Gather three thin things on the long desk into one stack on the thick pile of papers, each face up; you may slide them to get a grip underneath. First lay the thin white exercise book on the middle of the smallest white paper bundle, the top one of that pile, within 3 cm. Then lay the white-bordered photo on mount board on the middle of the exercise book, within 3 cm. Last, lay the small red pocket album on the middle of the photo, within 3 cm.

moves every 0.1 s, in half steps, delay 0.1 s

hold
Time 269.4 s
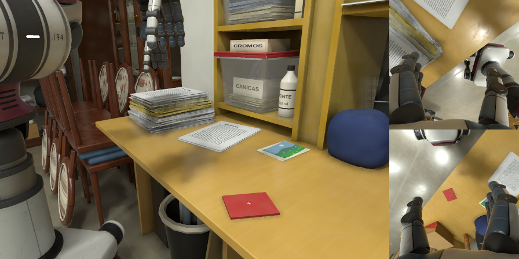C519 R482498401500600500519500598126t500425645i523574647m500574647r477574647e429421345 L462519489500600500482500402126t500576645i523426647m500426647r477426647e432414432

Lt500492504i500504502m500504502r500504502
Lt500468510i500519507m500519507r500519507
Lt500434509i500542510m500542510r500542510
Lt500408493i500554508m500554508r500554508
Lt500408476i500549503m500549503r500549503
hold
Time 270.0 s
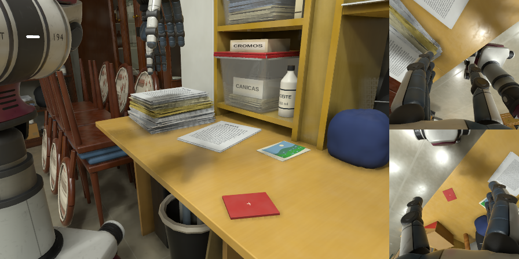C519 R482498401500600500518500598126t500425645i523574647m500574647r477574647e429421345 L462519489500600500482500402049t500526656i523459656m500459656r477459656e432414432

Li500516498m500516498r500516498
Lt500477485m500513499
Lt500481486m500520498
R498500487 L511510506502502496500t500484487m500521498
R493500467 L527526513503508490500t500483485m500521498
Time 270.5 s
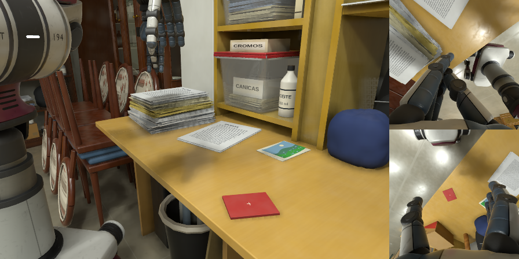C519 R482498401500600500518500598126t500425645i523574647m500574647r477574647e429421344 L462519489500600500482500402000t500479643i523491655m500468658r477491655e432414432

R490500440 L546544520506512485500t500483485
R485500419 L563558527509516480500t500482484m500519498e533500573
R483500406 L573566533510518478500t500482483m500518499e544508583
R483500402 L576568537512518477500t500482482m500513499e539510603
R483500402e472496418 L577568538515518476500m500517499e526512628
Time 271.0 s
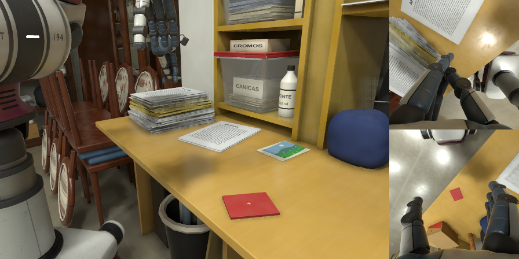C519 R479498384501600500518500598126t500425645i523574647m500574647r477574647e423417330 L476531494514599505471509405000t500481643i523491655m500470658r477491655e440414447

R482498404e477508408 L577566538516516479500t500485485e516520650
R483500418e485518414 L578564536518514480500t500485484m500517499
R490502440e493520433 L583562536519514481500t500485484
R494500465e498516458 L584560539520512484500t500484483
L584560539522512485500t500485484m500515499
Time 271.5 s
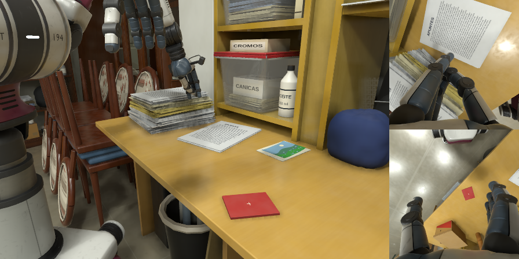C519 R474498361501600500518500598126t500425645i523574647m500574647r477574647e418420308 L498549504532593515460528413000t500482641i523491655m500470658r477491655e447423483

L584558539526510487500t500485484m500514499
L587556541526508489500t500484484m500507500
L588554539527508492500t500485485m500513499
L588552539531508494500t500483484m500507500
L589550542531508497500t500484486m500512499
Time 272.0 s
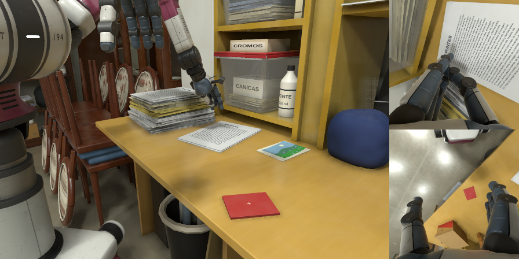C519 R474498359500600500518500598126t500425645i523574647m500574647r477574647e417420306 L521565515543585532456550425000t500483641i523491655m500471658r477491655e462443494

L589550542532508499500t500483484m500507500
L578542533530506500500t500486488m500512499
L560532524522504501500m500507500
L536518513513504500500t500483485
L516508504t500485487m500507499
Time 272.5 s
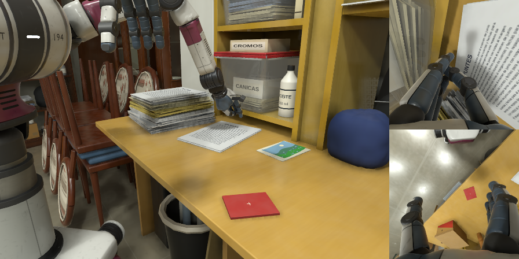C519 R474498359500600500518500598126t500425645i523574647m500574647r477574647e418420306 L542576525545574550453567443000t500484641i523491655m500471658r477491655e479464479

L504500500503500499500t500485488m500512498e500504504
Lt500487490m500507499e499500506
Lt500484488m500513497
Lt500485489m500508498
L502508501t500485489m500505498
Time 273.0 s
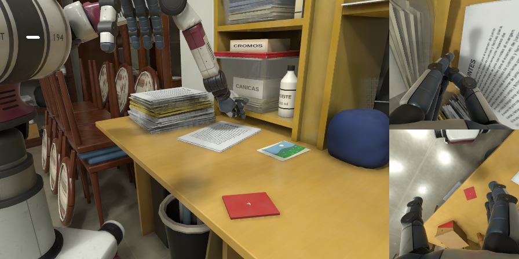C519 R474498359500600500519500598126t500425645i523574647m500574647r477574647e418421306 L544577526545573552452569445000t500483641i523491655m500471658r477491655e480467478

L504522505t500487489m500512498
L507534508501502498500t500491492m500517498
L509538509t500491492m500514499
L509534509t500492492m500517498
L507528508t500490491m500513500
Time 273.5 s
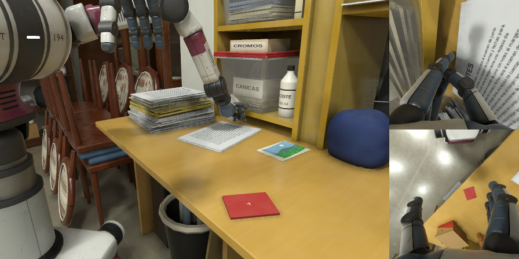C519 R474498359500600500519500598126t500425645i523574647m500574647r477574647e418421306 L545583527546572552452569446000t500478638i523491655m500470657r477491655e481473479

L505524507t500491491m500517498
L505522507t500489490m500513500
L497516496r500503499
L486514483499500502500t500491491i500502500m500514499r500503499
L471512466498500504500t500490490i500505499m500514499r500506499
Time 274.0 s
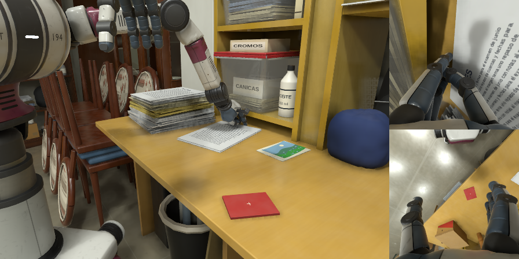C519 R474498359500600500519500598126t500425645i523574647m500574647r477574647e418420306 L546588528547571552453570447000t500479638i523487656m500469658r477487656e482479480

L454508447495500504500t500490491i500508499r500510498
L444506435t500488490i500513497r500513498
R500500500 L442506434495500504500t500490491i500514497m500513498r500511498
L442508434t500489491i500514496r500512498
L441508433495500504500t500488490i500515496r500516496
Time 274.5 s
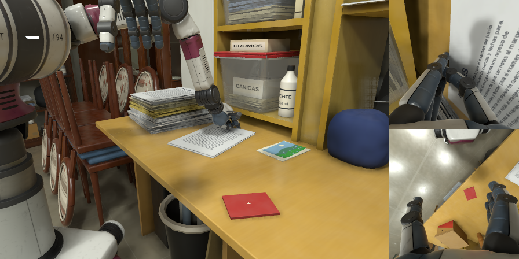C519 R474498359500600500518500598126t500425645i523574647m500574647r477574647e418421306 L535588516546572552452569446000t500479638i523483657m500470657r477482657e481472479

L439508432494500506500t500490492i500514497r500517496
L440508431494500506500t500490491i500513497m500515498r500518495
L441508433494500506500t500491492i500514497m500513499r500517496
L441508433494500506500t500490490i500516496m500516498r500518495
L439508432494500506500t500490491i500517496m500513500r500518495
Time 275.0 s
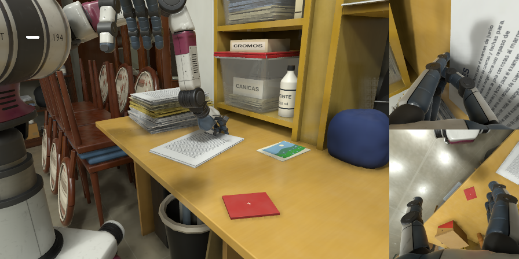C519 R474498359500600500519500598126t500425645i523574647m500574647r477574647e418421306 L520588499545574550451567444000t500478638i523484657m500470657r477484657e481466474

L440510431494500506500t500492492i500518495m500516499r500520494
L441510433494500506500t500490490i500519495m500513500r500520494
L440510435494500506500t500491492i500520494m500514499
L443510437494500506500t500489490i500520494r500520494
L447512442494500506500t500491492i500520494m500514498r500520494
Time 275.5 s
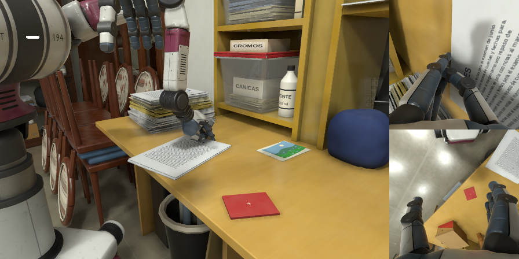C519 R474498359500600500519500598126t500425645i523574647m500574647r477574647e418421306 L505587482543576549450565443000t500479638i523487656m500468658r477487656e481465466

L454512450494500506500t500489491i500521493r500521494e504510489
L461512458494500506500t500490492e503508490
L475500475t500489492i500522493m500515497r500522493
L490482492t500490492m500513498r500523493
L503468506t500492493m500517497
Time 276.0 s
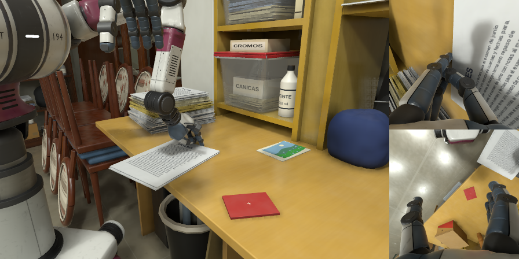C519 R474498359500600500518500598126t500425645i523574647m500574647r477574647e418420306 L496587471542577547449563442000t500478638i523492655m500470657r477491655e482465461

L509460512t500491492i500513495m500516498r500514494
L507466508t500493493i500492503m500512500r500491503
Li500487505r500483506
Lt500491491r500481506
Li500489503
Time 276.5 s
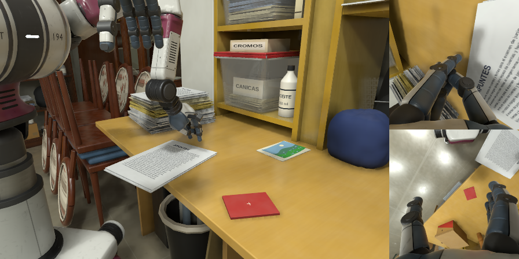C519 R474498359500600500519500598126t500425645i523574647m500574647r477574647e417420306 L497579473541579546448562441000t500477637i523502652m500468657r477502652e479456464

Lt500492493i500493502m500515498
L505500487502504501500t500492493i500495501m500515498
L512500466503512504500t500491492m500513499
L520502443506522506500m500515498
L525502425508528507500m500512499
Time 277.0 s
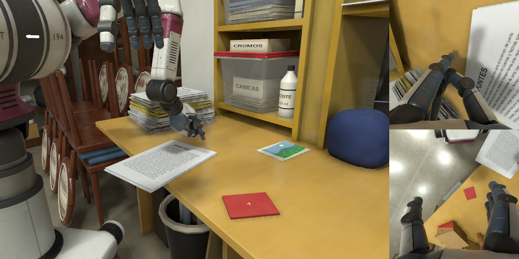C519 R474498359500600500518500598126t500425645i523574647m500574647r477574647e418420306 L498579469542579545445562444000t500477637i523492655m500469657r477491655e479456460

L526502414510532508500t500493494m500513498
L528502411508534507500t500492494m500516497
L530500412506536506500t500491492m500512499
L529500413503536504500t500489490m500512499
L528500415501536503500t500493493
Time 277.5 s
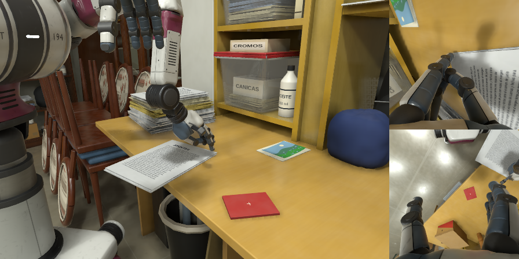C519 R474498359500600500519500598126t500425645i523574647m500574647r477574647e418420306 L506580447550578538428561468000t500477637i523491655m500469656r477491655e478456442

L528502415500536504500t500492493
L529502418498536504500t500492493
L528500420496536500500
L527500421496536500500t500493495
L527500421494536499500t500493494
